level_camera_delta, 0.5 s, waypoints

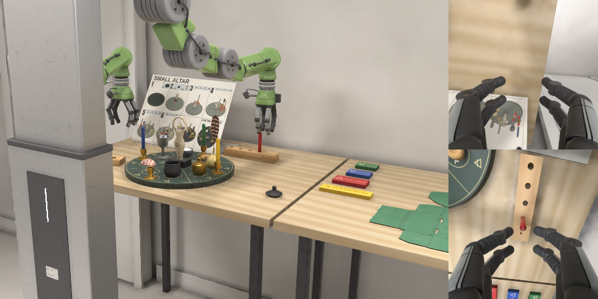R 159 444 1897, 0 100 -1, 34 1 94, 32, tips 18 -23 147, 18 25 147, -18 25 147, -18 -25 147. L -403 464 2082, 0 100 0, -89 0 45, 60, tips 19 38 147, 18 -38 147, -18 -38 147, -18 38 147. Base. Camera 563, 0 27 96, 100 -1 0

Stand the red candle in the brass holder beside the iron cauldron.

R500521501501500500472t500512500i500487500m500486500r500515500 L500500500500500500499t500500500i500500500m500500500r500500500 B500500500
